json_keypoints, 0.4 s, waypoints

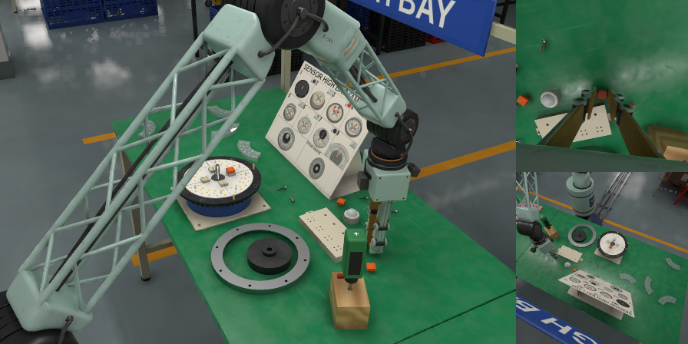R 219 -814 32, 0 0 -100, -93 36 0, 30. Camera -592 -102 913, 76 -36 -54, -43 -90 -1
{"arm": {"points": [219.2, -813.9, 152.4, 242.5, -822.7, 32.4, 195.8, -804.9, 32.4]}}

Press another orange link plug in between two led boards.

{"arm": {"points": [218.8, -813.6, 152.7, 228.5, -817.3, 32.8, 209.8, -810.4, 32.7]}}
